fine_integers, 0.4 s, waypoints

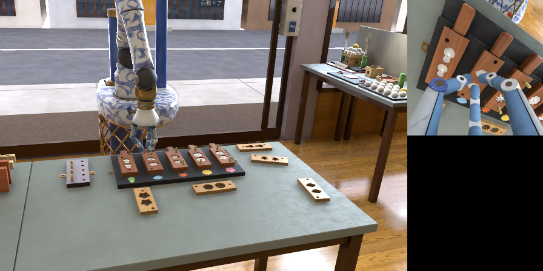R 415 -3 81, -1 0 -100, 0 100 0, 14, tips 0 -15 146, 13 7 147, -13 7 147. Base. Camera 1715 -233 664, -88 30 -37, 30 95 5
41514,-329,8096,0,-31354,4,1352,0,-1478,14625,1309,740,14653,-1266,700,14658,0,0,0

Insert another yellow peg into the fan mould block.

45873,-14699,7998,2,-31363,88,1415,0,-1491,14626,1338,775,14655,-1268,666,14663,-3,1,0
